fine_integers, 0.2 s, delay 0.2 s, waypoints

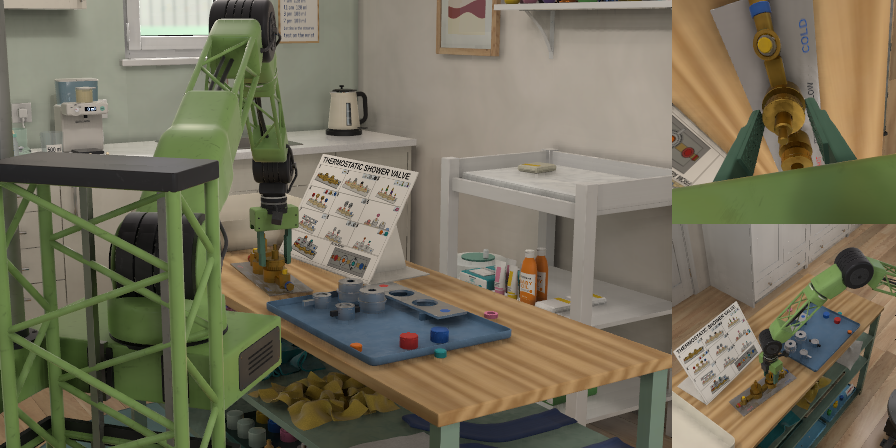R 981 225 50, 0 0 -100, -68 73 0, 54. Base. Camera -1179 -705 628, 92 33 -20, 34 -94 0
98135,22530,4962,-11525,29222,-23,5376,0,0,0

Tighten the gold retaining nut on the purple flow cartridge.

98084,22575,5035,-20475,23817,-26,5375,7,23,0
